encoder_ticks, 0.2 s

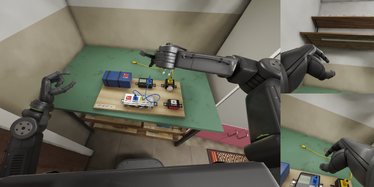R joints 85 39 -85 116 34 -81 109, 575 -83 191, 34 30 -89, 89 -40 21, 13, tips 12 21 105, 13 58 105, 5 36 62, -9 34 55, -18 33 50. L joints -23 28 23 135 107 -17 -22, 431 255 239, 69 -71 -16, -53 -34 -78, 15, tips 13 -20 105, 13 -59 105, 6 -37 62, -8 -34 55, -18 -33 50. Torso joints 670. Base. Head -3 53. Camera 126 -3 532, 60 -3 -80, -5 -100 0
3017,2497,1076,3365,2438,1128,3292,13,12,21,105,13,58,105,5,36,62,-9,34,55,-18,33,50,1791,2371,2310,3588,3271,1858,1795,15,13,-20,105,13,-59,105,6,-37,62,-8,-34,55,-18,-33,50,670,0,0,2048,2016,2653

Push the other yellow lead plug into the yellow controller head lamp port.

3016,2494,1075,3360,2438,1130,3290,13,12,21,104,13,58,105,5,37,62,-9,34,54,-18,33,50,1794,2372,2308,3584,3271,1857,1795,14,13,-20,105,13,-58,105,5,-36,62,-9,-34,56,-18,-33,50,670,4,2,2048,2018,2653
